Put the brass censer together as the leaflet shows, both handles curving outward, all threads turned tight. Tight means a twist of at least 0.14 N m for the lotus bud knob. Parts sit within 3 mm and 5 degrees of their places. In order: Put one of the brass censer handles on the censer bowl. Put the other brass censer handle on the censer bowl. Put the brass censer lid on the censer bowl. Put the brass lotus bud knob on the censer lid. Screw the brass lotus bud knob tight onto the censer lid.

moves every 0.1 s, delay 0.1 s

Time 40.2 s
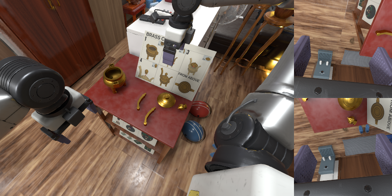C556 R523575349500600500550500587094e603523332 L448587285500600500550500587094e415550211 E440556

hold
R500498500 L500498500
R500492500e500492500 L500492500e500492500
R500483500e500483500 L500483500e500483500
R500476500e500477500 L500476500e500476500
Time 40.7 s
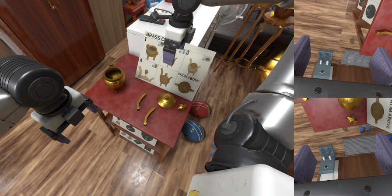C556 R523574349500600500550500587094e603524332 L448586285500600500550500587094e415551211 E440556

R500472500e500476499 L500472500e501475500
R500474500e500477499 L500474500e501477500
R500478500e500478500 L500478500e500479500
R500480500e500479501 L500480500e500479500
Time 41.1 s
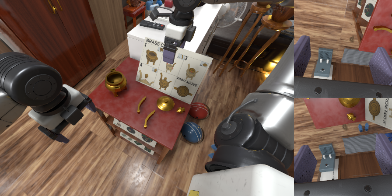C556 R523573349500600500550500587094e603523331 L448585285500600500550500587094e415550211 E440556

R500478500e500478500 L500478500e500477500
R500479500e500478500 L499478500e500478500
R500480500e500478500 L500480500e500479500
R500485500e500480502 L500485500e499482500
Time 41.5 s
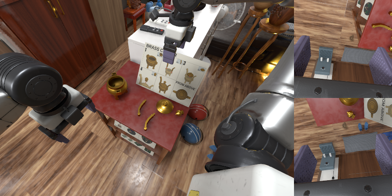C556 R523573349500600500550500587094e603523331 L448585285500600500550500587094e415551211 E440556

R500492500e500488501 L500492500e499489500
hold
hold
R500498500
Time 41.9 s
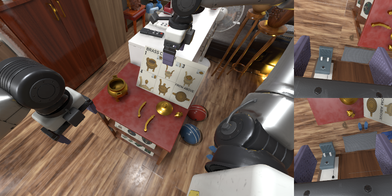C556 R523575349500600500550500587094e603523332 L448587285500600500550500587094e415550211 E440556

hold
hold
B500497496
B500492487
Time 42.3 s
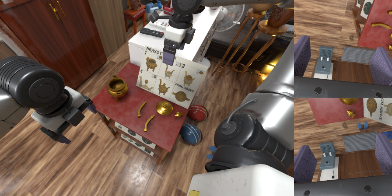C556 R523575349500600500550500587094e603523332 L448587285500600500550500587094e415550211 E440556

B500484475
B500476463
B501469452
B503463443
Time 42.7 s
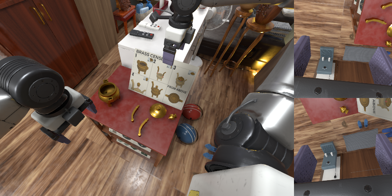C556 R523575349500600500550500587094e600523332 L448587285500600500550500587094e414550208 E440556

B505457434
B507452427
B509449422
B513447419
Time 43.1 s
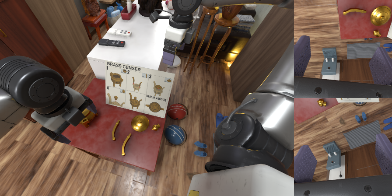C556 R523575349500600500550500587094e599523331 L448587285500600500550500587094e414550206 E440556

B517446417
B520447417
B523450419
B525454422
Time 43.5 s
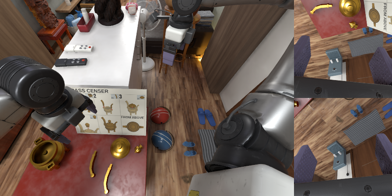C556 R523575349500600500550500587094e600523331 L448587286500600500550500587094e415550205 E440556

B525458427
B524463434
B522470442
B520476452
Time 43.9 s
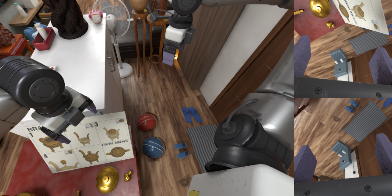C556 R523575349500600500550500587094e601523331 L448587286500600500550500587094e415550207 E440556

B517482462
B512488473
B506493484
hold
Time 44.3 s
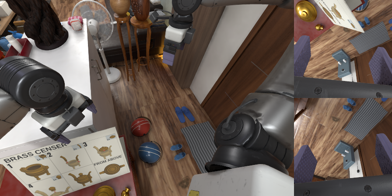C556 R523575349500600500550500587094e603523331 L448587286500600500550500587094e415550210 E440556

hold
hold
hold
hold
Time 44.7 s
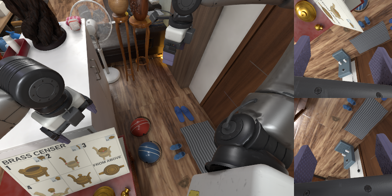C556 R523575349500600500550500587094e603523332 L448587285500600500550500587094e415550211 E440556

hold
hold
E505501
E520502
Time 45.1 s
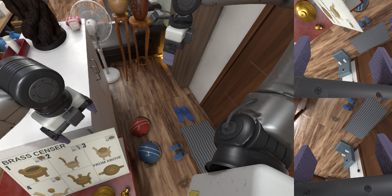C556 R523575349500600500550500587094e603523332 L448587285500600500550500587094e415550211 E440556

E545505
E575509
E605512
E632515
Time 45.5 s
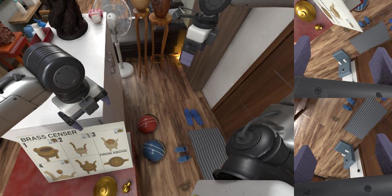C557 R545574342500600500566500575094e620522310 L460586294500600500566500576094e413550228 E451557

E652517
E666519
E673520
E673520
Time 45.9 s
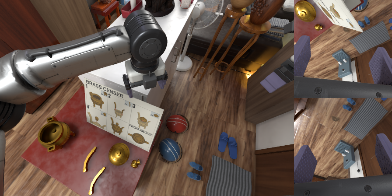C561 R601573294500600500597500523094e643521224 L504585306500600500597500523094e427549280 E487561

E665519
E650517
E628515
E602512
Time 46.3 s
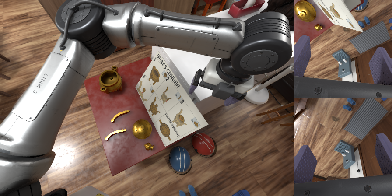C566 R617572217500600500590500456094e605520136 L548584288500600500590500456094e472547316 E526566

E570508
hold
hold
hold
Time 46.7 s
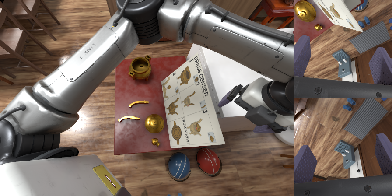C568 R606571184500600500573500432094e571519110 L562583271500600500573500432094e497547320 E543568

hold
hold
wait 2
L493508504497493499500
L485517508493486497500
